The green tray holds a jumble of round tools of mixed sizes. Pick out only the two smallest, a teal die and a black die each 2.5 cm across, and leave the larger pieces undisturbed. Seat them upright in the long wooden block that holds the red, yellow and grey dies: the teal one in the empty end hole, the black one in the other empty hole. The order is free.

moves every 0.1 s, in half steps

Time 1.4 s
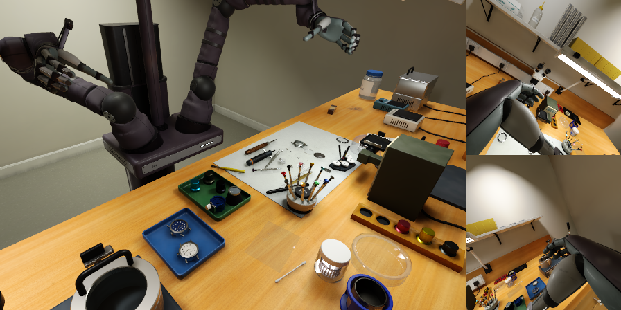C532 R422543398589536472485466407114t515476637i521609641m504609641r487610636l472611618e318569498 L574526463465534413408502538114t515524637i521391641m504391641r487390636l472389618e491509567

hold
Rm500498500
Ri498500500m500476498r500488501l500497502
Ri496500500m501443479r501451491l498472508
Ri495500500m502434452r502429464l501433494
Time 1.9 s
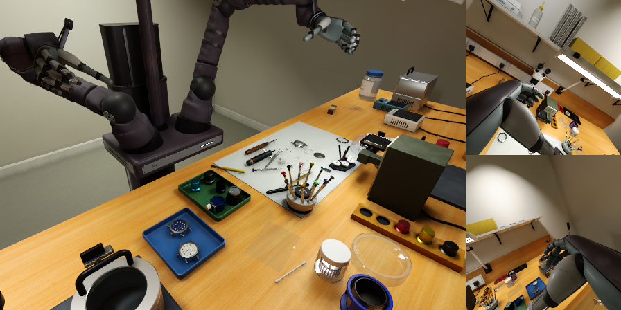C532 R422543398589536472485466407096t515476637i518609641m505564628r488574632l471592625e318569498 L574526463465534413408502538114t515524637i521391641m504391641r487390636l472389618e491509567

Ri496500500m502456447r504441438l505425459
Rm502484464r502473452l506455439
hold
Rm500499495r501499492l502501484
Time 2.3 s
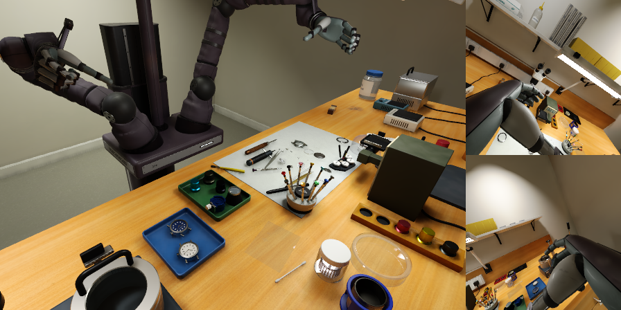C532 R422543398589536472485466407082t515475637i515609641m507536582r491532576l476530566e318569498 L574526463465534413408502538114t515524637i521391641m504391641r487390636l472389618e491509567

Rt500501500i500499500r500500493l501502495
Rt500511502i500488500
R503502499t500514502i500488500r500501498
Rt500515502i500488500
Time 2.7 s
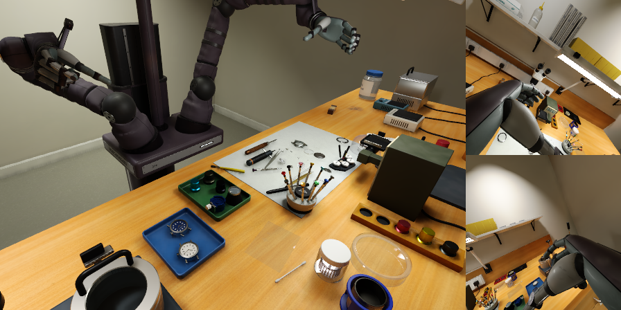C532 R422543398589536472485466407066t515486639i515598641m506535580r491532570l477532563e318569498 L574526463465534413408502538114t515524637i521391641m504391641r487390636l472389618e491509567

Ri500488500
Ri500488500
Ri500488500
Rt500504498i500488500
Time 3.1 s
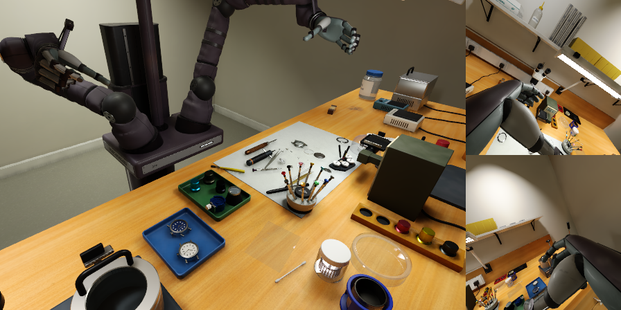C532 R422544398589536472485466407051t515493640i515583641m506535580r491532570l477532563e318568498 L574526463465534413408502538114t515524637i521391641m504391641r487390636l472389618e491509567

Rt500509499i500488500
Rt500511500i500488500
Rt500511500i500489500
Rt500509500i500495500
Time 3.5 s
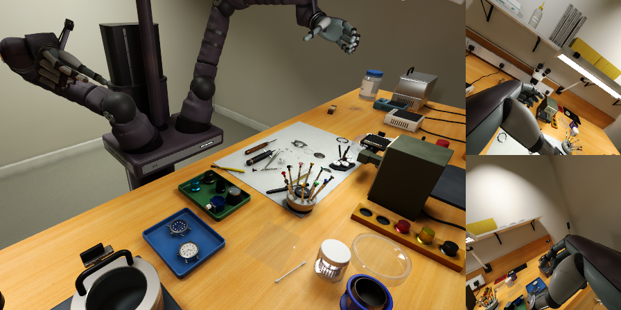C532 R422544398589536472485466407030t515506640i515568641m506535580r491532570l477532563e318568498 L574526463465534413408502538114t515524637i521391641m504391641r487390636l472389618e491509567

R501498498t500508500i500497500
R502498497499502502500t500507500
R503496492496506502500t500507500e506484502
R504494486495510504500t500501499i500493498m500500499r500500499l500500499e509472508
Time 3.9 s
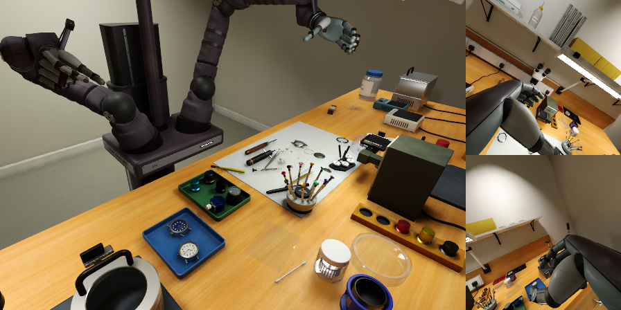C532 R422543397588537470484465408020t515516640i515566641m506535580r491532570l477532563e319567498 L574526463465534413408502538114t515524637i521391641m504391641r487390636l472389618e491509567

R506492483492512505500t501515497i502481493m500500496r500501497l500500497e513464506
R508490479490514505500t500506499i500494498m500500499r500500499l500500499e519454507
R513486475489514507500t501516497i501491497m500500498r500500498l500500498e522444507
R517484473486514508500t499494502i499513505m500500503r500499502l500500502e530434509
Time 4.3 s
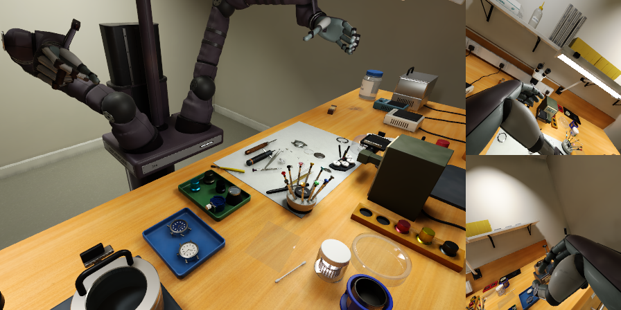C532 R423542393585538462478460411001t516528637i516554637m506535577r491532568l477532561e321561499 L574526463465534413408502538114t515524637i521391641m504391641r487390636l472389618e491509567

R523480472483512508500i499511504e535428508
R529478473480510509500i499511503r500500502e541422507
R536478473480506509500e547418504
R546480477479500510500e554412501
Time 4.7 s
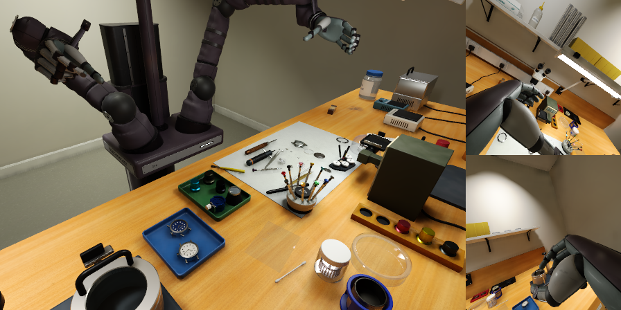C532 R427539388581537454476450417017t515518640i515566641m506535580r491532570l477532563e327550500 L574526463465534413407502538114t515524637i521391641m504391641r487390636l472389618e491509567

R556486479481494512500e562410496
R566492482484488514500e566408492
R573500485488482516500e571408486
R580510486494478517500e573412478
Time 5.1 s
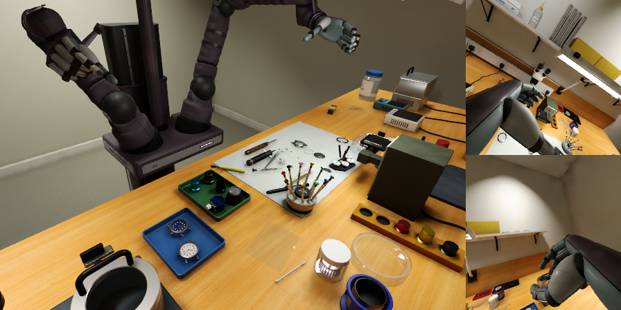C532 R436538386580539455483442420018t515518640i515566641m506535580r491532570l477532563e337535499 L574526463465534413407502538114t515524637i521391641m504391641r487390636l472389618e491509567

R585522490499474521500e575416472
R587536493507470523500e577424464
R586550495513468525500e576428458
R583562496521470527500e575434453
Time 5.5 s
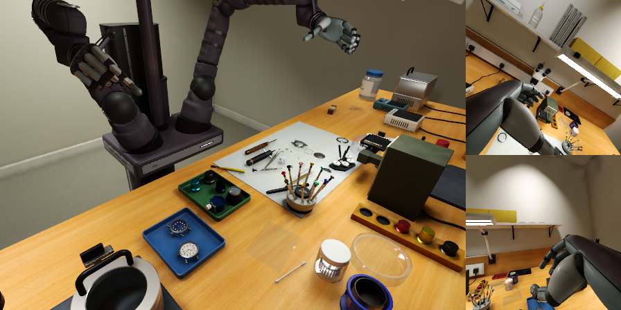C532 R451544385581551470506443418018t515518640i515566641m506535580r491532570l477532563e349522494 L574526463465534413407502538114t515524637i521391641m504391641r487390636l472389618e491509567

R578570497527472529500e575440448
R570576497530476531500e573446444
R562580496533480530500e571454443
R551582494535484531500e565460442
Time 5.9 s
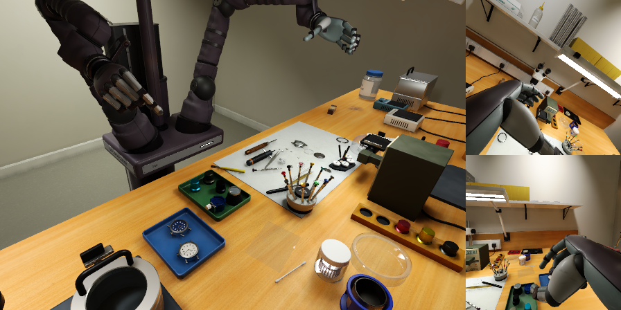C532 R462557386574567491525460412018t515518640i515566641m506535580r491532570l477532563e360513485 L574526463465534413407502538114t515524637i521391641m504391641r487390636l472389618e491509567

R542580493535488531500e561468441
R535578494533492530500e555472443
R529572492530496528500e551478445
R523564493526498526500e547482449
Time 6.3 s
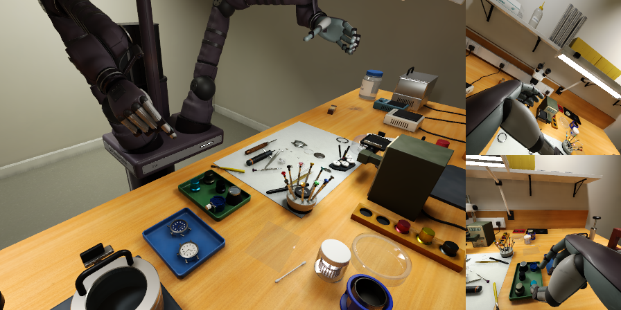C532 R467570385562578507535481408018t515518640i515566641m506535580r491532570l477532563e369509476 L574526463465534413407502538114t515524637i521391641m504391641r487390636l472389618e491509567

R517556492524500522500e539488454
R514548492520502520500e533492459
R510542492517504518500e527494465
R507532493512504515500e521496471
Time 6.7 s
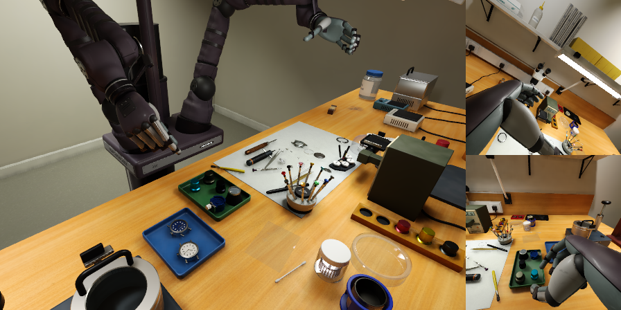C532 R469578384553583516535496406018t515518640i515566641m506535580r491532570l477532563e375507469 L574526463465534413407502538114t515524637i521391641m504391641r487390636l472389618e491509567

R505524496510502511500
R502514497506502506500
R500508500
hold
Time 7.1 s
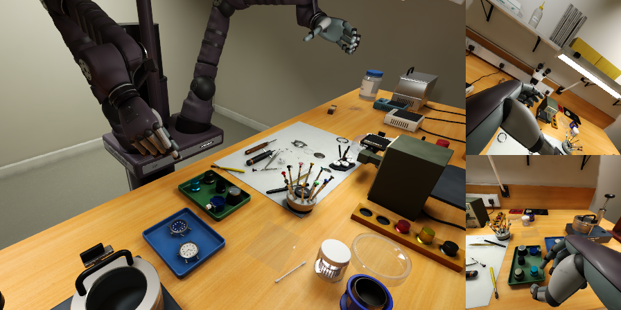C532 R470581384550585518534500406018t515518640i515566641m506535580r491532570l477532563e377507466 L574526463465534413408502538114t515524637i521391641m504391641r487390636l472389618e491509567

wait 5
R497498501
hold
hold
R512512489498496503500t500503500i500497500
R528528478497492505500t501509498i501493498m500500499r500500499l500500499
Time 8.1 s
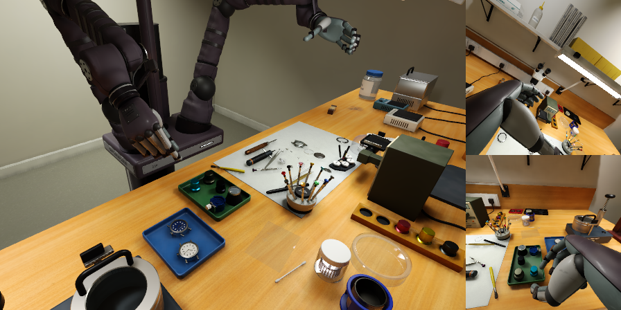C532 R470581383549585518535500406015t515520640i515564641m506535580r491532570l477532563e377506466 L574526463465534413408502538114t515524637i521391641m504391641r487390636l472389618e491509567

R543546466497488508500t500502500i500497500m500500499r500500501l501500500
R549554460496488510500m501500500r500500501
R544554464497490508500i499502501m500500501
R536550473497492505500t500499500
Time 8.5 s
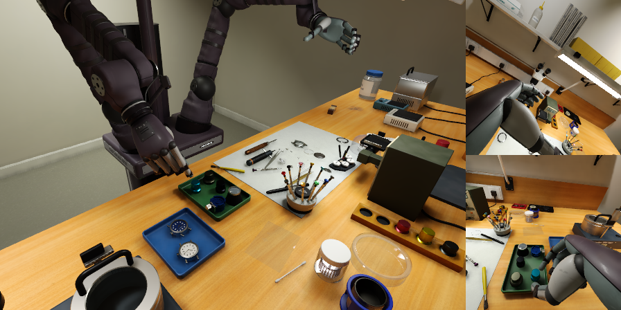C532 R477590377544588520541501409013t515521640i515563641m507535580r491532571l478532563e383507454 L574526463465534413407502538114t515524637i521391641m504391641r487390636l472389618e491509567

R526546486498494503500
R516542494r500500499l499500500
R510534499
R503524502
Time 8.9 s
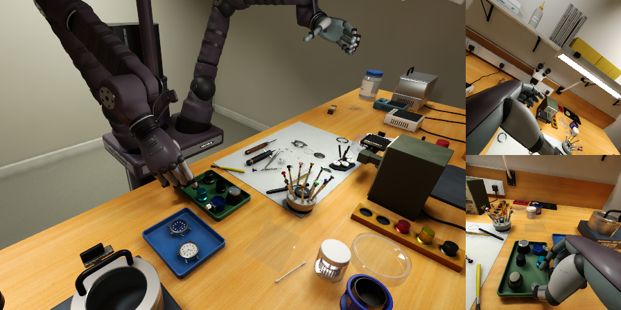C532 R480596376542588520543500410013t515521640i515563641m506535580r491532570l477532563e385508447 L574526463465534413407502538114t515524637i521391641m504391641r487390636l472389618e491509567

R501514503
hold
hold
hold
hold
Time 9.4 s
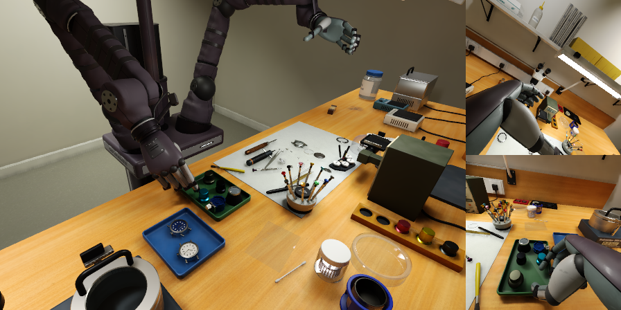C532 R480598376542588520543500410013t515521640i515563641m506535580r491532570l477532563e385509446 L574526463465534413408502538114t515524637i521391641m504391641r487390636l472389618e491509567

R503478492
R507458485500502500500
R511456483500508500500
R509466486500514500500
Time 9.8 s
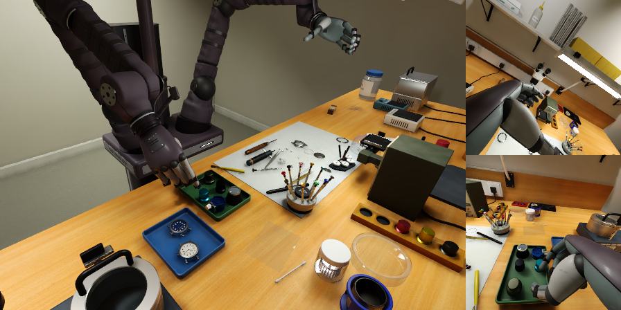C532 R481593374542588520542500409013t515521640i515563641m506535580r491532570l477532563e385509447 L574526463465534413408502538114t515524637i521391641m504391641r487390636l472389618e491509567

R507482488500518500500
R507488488498520499500
R510494488498520499500
R511498486499522497500
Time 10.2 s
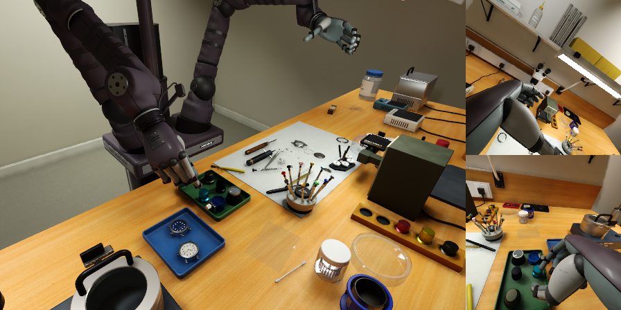C532 R483591371544589514531500405013t515521640i515563641m506535580r491532570l477532563e385508447 L574526463465534413408502538114t515524637i521391641m504391641r487390636l472389618e491509567

R510502488501522498500
R510506488501522498500
R511512486499520497500
R510520485
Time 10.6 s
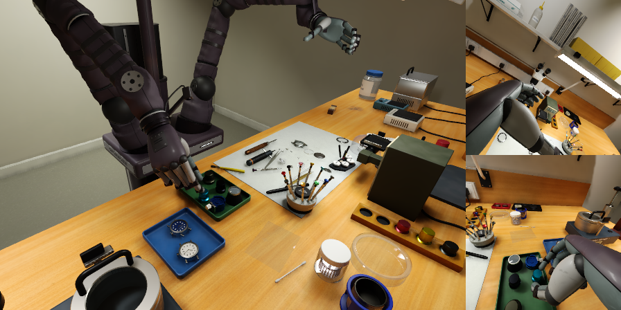C532 R485593369546588509520500402013t515521640i515563641m506535580r491532570l477532563e386509445 L574526463465534413408502538114t515524637i521391641m504391641r487390636l472389618e491509567

R509528486498508499500
R506530490
R503524495500502500500
R501518498
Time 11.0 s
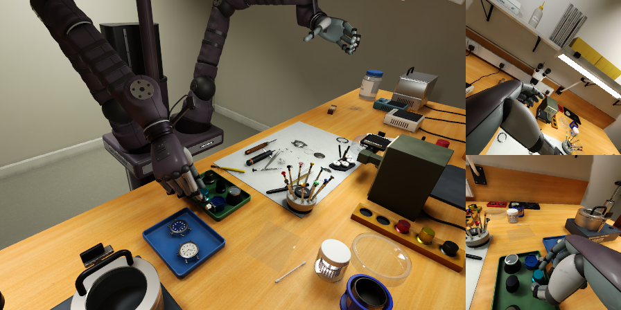C532 R486597367546588508517500402013t515521640i515563641m506535580r491532570l477532563e387511441 L574526463465534413408502538114t515524637i521391641m504391641r487390636l472389618e491509567

hold
hold
hold
hold
R500498500t500505500i500495500
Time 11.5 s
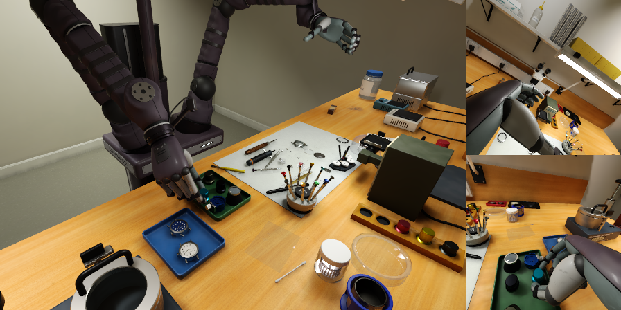C532 R486598367546588508517500401013t515521640i515563641m506535580r491532570l477532563e387511440 L574526463465534413408502538114t515524637i521391641m504391641r487390636l472389618e491509567

R503498499
Rt500505500i500495500
Rt499500500i500499500
Rt500505499i501494498m500500499r500500499l500500499
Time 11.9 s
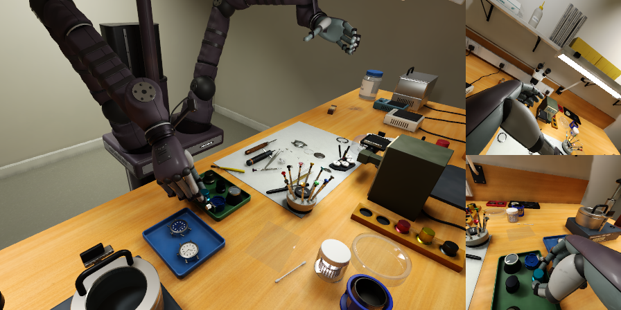C532 R487598367546588508517500401008t515524640i515560641m506535580r491532570l477532563e387511439 L574526463465534413408502538114t515524637i521391641m504391641r487390636l472389618e491509567

Rt501510498i502489496m500500496r500500496l500500497
R497490501t502514496i502486494
R497480501m500500496r500500496l500501497
R500462500t501515496i501486495m500500496r500501496l500501497
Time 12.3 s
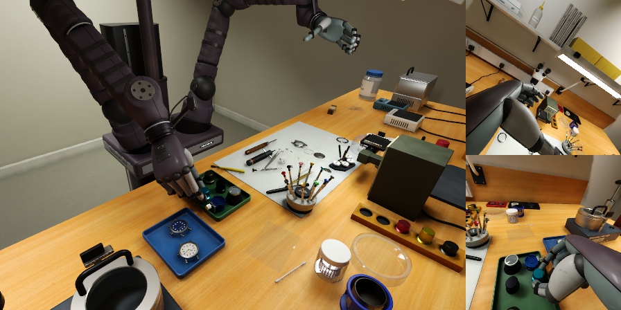C532 R487597366546588508517500401005t516526639i516558640m507535575r491532565l477533559e387511440 L574526463465534413408502538114t515524637i521391641m504391641r487390636l472389618e491509567

R506446499m500500496l500501497
R524422492497498501500i501485495m500500496r500501497l500501497
R546402487496496502500m500500496r500501497l500501497
R573396478496494502500t502515496m500500496r500501497l500501497 L499498502
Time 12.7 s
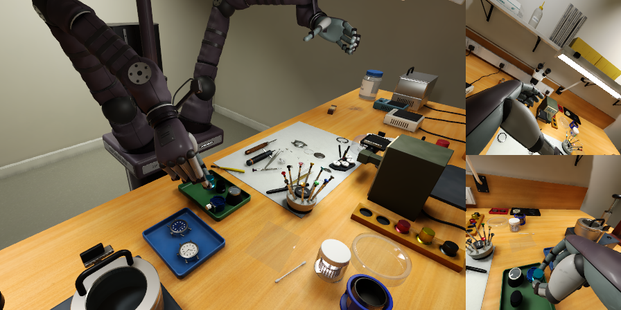C532 R491585365546589507518499402005t515526639i515557640m507535570r491534561l477534555e388510441 L574526463465534413407502538114t515524637i521391641m504391641r487390636l472389618e491509567

R595400473495494504500i502485494m500501496r500501497l500501497
R614416466493494503500
R627430460493494503500m500502498r499502498l500501498e573544407
R635448458493492503500e588556402
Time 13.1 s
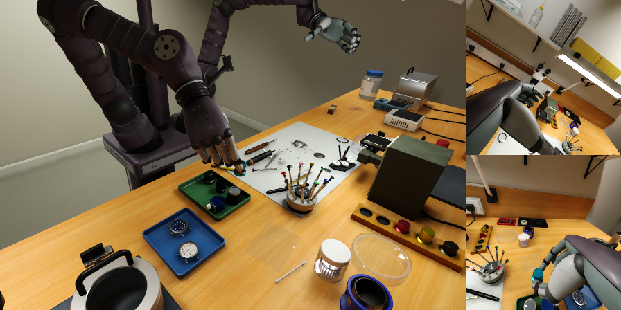C532 R506573360544590507521497402006t516526639i515557640m507536567r491535558l477535552e396514431 L574526463465534413407502538114t515524637i521391641m504391641r487390636l472389618e491509567

R641462457493492503500
R643478461492492502500
R647490463492494502500
R647502465491494504500
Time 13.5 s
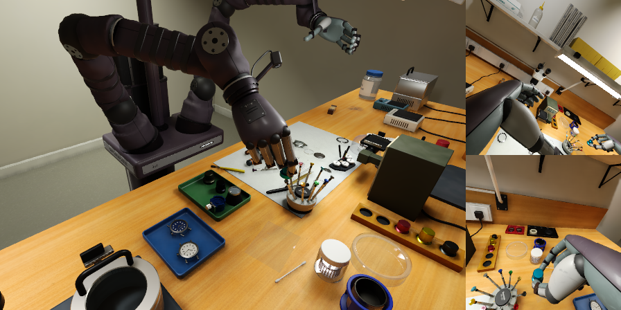C532 R531569352541591506527494404006t516526639i515557640m507537566r490536557l477535552e413524417 L574526463465534413407502538114t515524637i521391641m504391641r487390636l472389618e491509567

R648514468491494504500
R647528477491492504500
R644542485492492502500
R637558497492494502500
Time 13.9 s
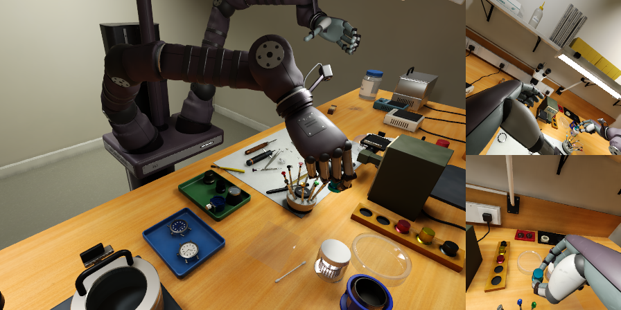C532 R555573348539592504531491405006t516526639i515557640m507537566r490536557l477535552e437539413 L574526463465534413407502538114t515524637i521391641m504391641r487390636l472389618e491509567

R626570506492494502500
R603574518
R580570523493496500500
R552556523
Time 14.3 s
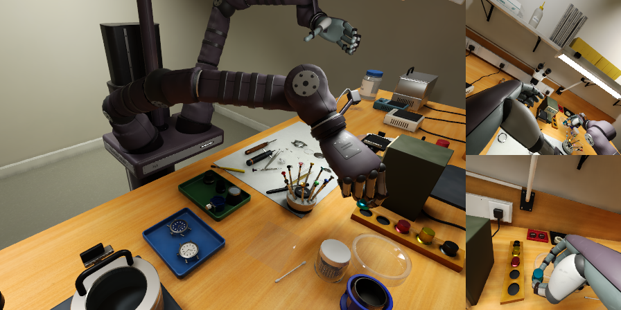C532 R571585351537593502534489407006t516526639i515557640m507537566r490536557l477535552e457553417 L574526463465534413407502538114t515524637i521391641m504391641r487390636l472389618e491509567

R530542519e522528502
R514524511
hold
hold
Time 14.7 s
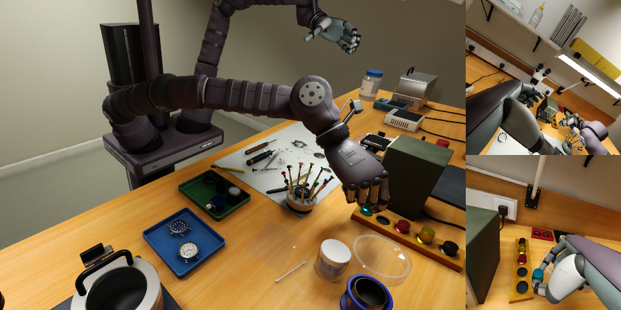C532 R574589353538593501534487407006t516526639i515557640m507537566r490536557l477535552e459556418 L574526463465534413407502538114t515524637i521391641m504391641r487390636l472389618e491509567

hold
hold
R506504513498500503500
R514508526498500506500
R522512533497500508500
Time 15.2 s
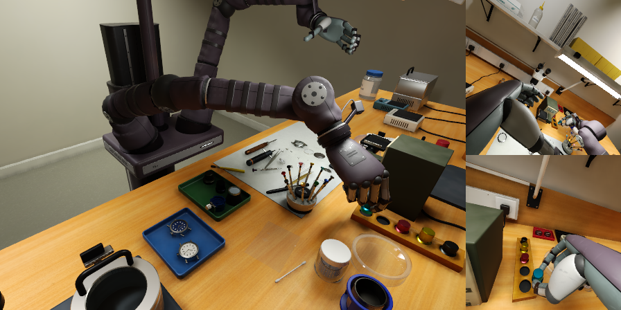C532 R576590354536593501534487407006t516526639i515557640m507537566r490536557l477535552e461557419 L574526463465534413408502538114t515524637i521391641m504391641r487390636l472389618e491509567

R520516532497500508500t500515496
R514520523
R508524517
R502520508
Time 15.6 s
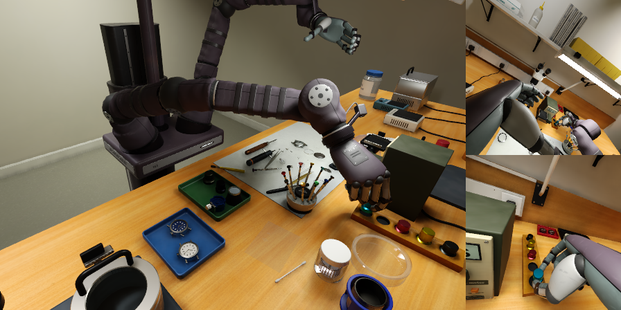C532 R578593358533594500535487407006t515526639i515557640m507537566r490536557l477535552e465559422 L574526463465534413408502538114t515524637i521391641m504391641r487390636l472389618e491509567

R500518504
R500512504
R500508504
R498504503503500499500
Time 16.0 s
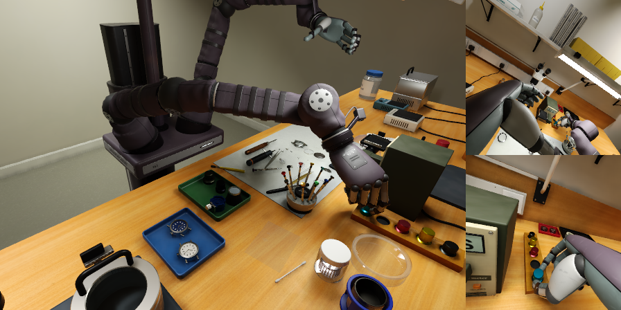C532 R579595359533594500535487407006t515526639i515557640m507537566r490536557l477535552e464559421 L574526463465534413408502538114t515524637i521391641m504391641r487390636l472389618e491509567

R496504502504500498500
R494506498511500493500
R493510496518500490500
R491510492524500489500
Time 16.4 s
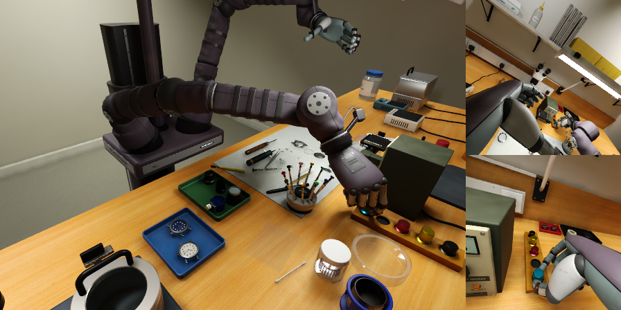C532 R579596359536593504534491407006t515526639i515558640m507537566r490536557l477535552e463560420 L574526463465534413408502538114t515524637i521391641m504391641r487390636l472389618e491509567

R492512490525500490500
R494512491519500493500
hold
hold
